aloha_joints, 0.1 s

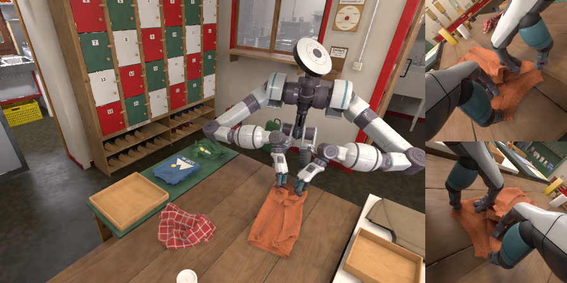R joints 80 44 -68 137 30 -86 60, 549 -39 26, -1 -1 -100, 94 33 -1, 34, tips 21 31 153, 30 85 155, 5 85 155. L joints 82 54 -68 135 39 -71 46, 566 85 26, -1 0 -100, -86 51 1, 34, tips 21 -31 153, 29 -85 155, 6 -85 154. Torso joints 351. Base. Camera 1667 4 902, -80 -32 -51, -38 92 2
[1.430, 0.936, -1.179, 2.348, 0.689, -1.242, 0.811, 0.29, 0.021, -0.031, 0.153, 0.029, -0.085, 0.155, 0.006, -0.085, 0.154, 1.391, 0.773, -1.182, 2.384, 0.522, -1.509, 1.049, 0.28, 0.021, 0.031, 0.153, 0.030, 0.085, 0.155, 0.005, 0.085, 0.155, 0.351, 0.000, 0.000, 0.000]

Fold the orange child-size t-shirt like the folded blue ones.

[1.424, 0.935, -1.180, 2.346, 0.679, -1.243, 0.818, 0.29, 0.022, -0.031, 0.154, 0.029, -0.085, 0.155, 0.006, -0.086, 0.155, 1.386, 0.773, -1.184, 2.381, 0.516, -1.504, 1.049, 0.29, 0.021, 0.030, 0.153, 0.030, 0.085, 0.155, 0.005, 0.085, 0.155, 0.351, 0.000, 0.000, 0.000]
